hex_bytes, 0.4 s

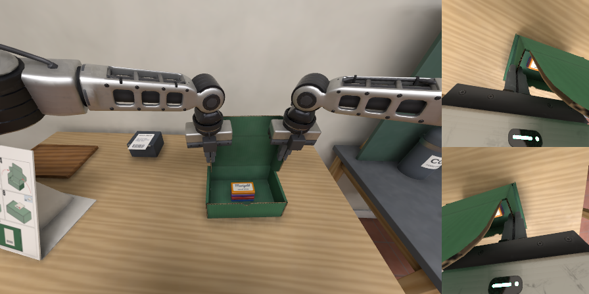R 182 331 373, 0 98 18, 100 1 -2, 2. L -31 331 365, -1 98 17, 100 -1 10, 2. Base. Camera 523, 0 62 78, 100 0 0

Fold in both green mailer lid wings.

5F182597286AD0C825FFF5F07DC97879CCF47CBFFF800800800
